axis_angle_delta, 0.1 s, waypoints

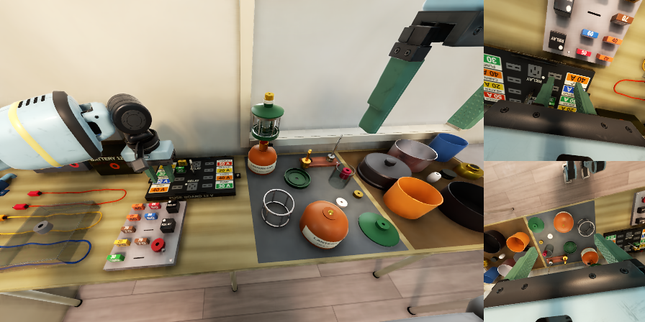R 365 -231 362, 0 0 -100, 0 100 0, 110. L 551 203 86, 1 -1 -100, 0 100 -1, 39. Base. Camera 210 -7 455, 73 -6 -68, -8 -100 0

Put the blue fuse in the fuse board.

right position: 0.0 0.0 0.0
left position: -2.9 0.8 0.0; rotation: 0.73 0.55 0.41 0.6
base: 0.0 0.0 0.0
